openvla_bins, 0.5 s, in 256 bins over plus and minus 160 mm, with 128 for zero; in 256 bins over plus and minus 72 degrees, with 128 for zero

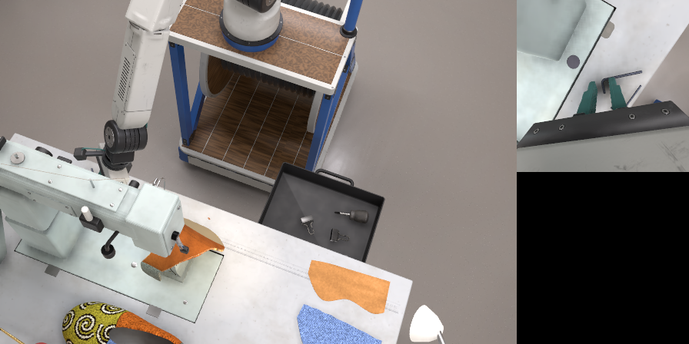R -402 38 1517, -43 55 72, -38 -83 41, 23. Camera 1499, 5 -46 -89

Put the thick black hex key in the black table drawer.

128 128 128 128 128 128 0
